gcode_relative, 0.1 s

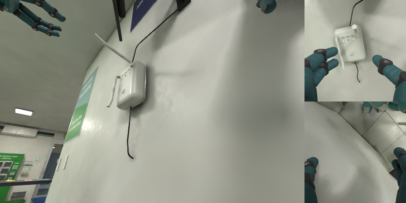R 262 -242 1370, 0 0 -100, 0 100 0, 126, tips 0 -75 146, 12 74 147, -12 74 147. L 408 303 1557, 71 -70 9, -66 -71 -25, 59, tips 0 39 145, 12 -38 147, -12 -37 147. Camera 176 0 1156, 88 0 47, 1 -100 0

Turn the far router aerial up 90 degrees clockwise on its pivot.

M2
